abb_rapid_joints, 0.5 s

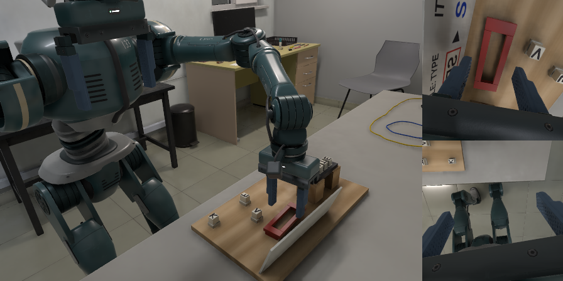R joints 139 41 -108 104 -51 97 -120, 381 -169 1154, 0 0 -100, 0 -100 0, 110. L joints 94 11 -110 63 -77 74 -47, 560 54 861, 0 -1 -100, -99 12 0, 55. Torso joints 356. Base. Camera 754 -432 1266, -56 71 -43, 81 59 -7
T_ROB_R: MoveAbsJ [139.0,40.6,-108.0,103.8,-51.4,96.9,-120.4], vmax, fine, tool0;
T_ROB_R: g_MoveTo 110.0;
T_ROB_L: MoveAbsJ [93.7,10.5,-109.8,62.9,-77.5,74.3,-46.7], vmax, fine, tool0;
T_ROB_L: g_MoveTo 55.2;
Set_torso [355.7];
Set_base [0.0,0.0,0.0];

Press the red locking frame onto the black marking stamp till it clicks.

T_ROB_L: MoveAbsJ [91.5,9.8,-110.4,61.3,-78.5,72.6,-47.2], vmax, fine, tool0;
